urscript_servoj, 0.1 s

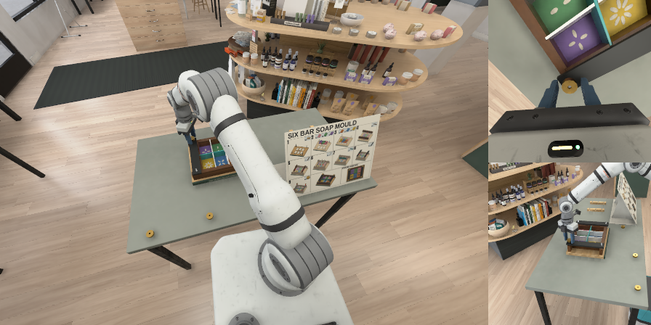R joints -25 53 73 0 54 135, 664 277 914, 0 0 -100, -94 35 0, 40. Torso joints 540. Base. Camera -3 137 1563, 59 -11 -80, -18 -98 0
servoj([-0.4294, 0.9195, 1.2731, 0.0012, 0.9476, 2.3593])
rq_move(161)
set_torso([0.540])
set_base([0.000, 0.000, 0.0000])

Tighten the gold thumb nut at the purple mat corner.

servoj([-0.4288, 0.9215, 1.2704, 0.0020, 0.9493, 1.8086])
rq_move(160)
set_base([0.000, 0.000, 0.0002])
